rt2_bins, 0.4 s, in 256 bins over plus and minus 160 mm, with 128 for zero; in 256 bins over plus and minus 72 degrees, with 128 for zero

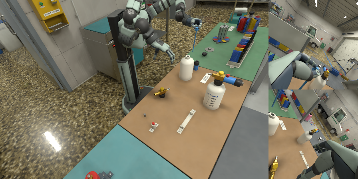R 382 -412 328, 0 0 -100, 100 0 0, 81, tips 13 -10 103, 18 89 104, 3 90 105, -11 90 102. L 512 -110 372, 19 -97 -14, -98 -19 2, 2, tips 13 -29 104, 14 -48 105, 5 -38 53, -9 -37 46. Base. Camera 561 -1065 760, -38 62 -68, 91 39 -15

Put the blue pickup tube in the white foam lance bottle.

0 128 128 128 128 128 128 0 128 128 128 128 128 128 128 128 128 128 128 128 108 110 136 116 125 127 255 128 128 128 128 128 128 128 128 128 128 128 128 128 128 128
